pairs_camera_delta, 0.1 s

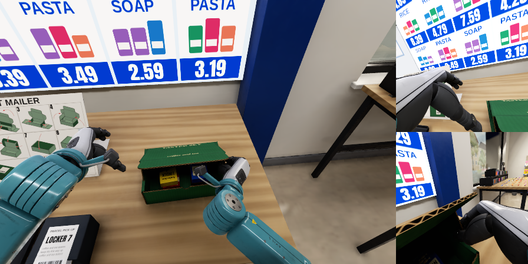R 84 98 606, -28 -5 96, 87 -42 24, 0, tips 18 38 124, 23 53 126, 4 48 123. L -219 48 490, 25 29 92, 56 73 -39, 94, tips 15 8 124, 21 -101 125, 4 -101 126. Base. Head -13 44. Camera 611, 0 -72 -69

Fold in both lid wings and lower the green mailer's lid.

R: position x=+1 y=+0 z=+0 rotation rx=+0.0 ry=-0.1 rz=-0.2 thumb thumb_x=-9 thumb_y=+19 thumb_z=-8 index index_x=-2 index_y=-13 index_z=-5 middle middle_x=+0 middle_y=-2 middle_z=-1 | L: position x=+17 y=-15 z=+0 rotation rx=-3.5 ry=+2.6 rz=+8.1 grip=-1 thumb thumb_x=+0 thumb_y=+0 thumb_z=+0 index index_x=+0 index_y=+0 index_z=+0 middle middle_x=+0 middle_y=+0 middle_z=+0 | base forward=+0 left=+0 turn_left=+0.0
